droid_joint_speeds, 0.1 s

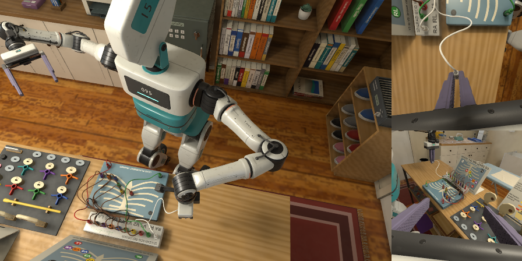R joints 139 115 -101 98 -43 100 -55, 309 -432 352, 42 79 -44, 88 -47 0, 128. L joints 106 66 -100 111 -83 94 -18, 411 329 173, -2 4 -100, -89 -45 0, 11. Torso joints 319. Base. Camera 639 459 1145, -48 -24 -84, -47 88 2

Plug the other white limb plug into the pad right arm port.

[0.00, 0.00, 0.00, 0.00, 0.00, 0.00, 0.00, 0.00, -0.05, 0.20, 0.20, 0.08, 0.24, -0.42, -0.04, 1.00, 0.000, 0.000, 0.000, 0.00]
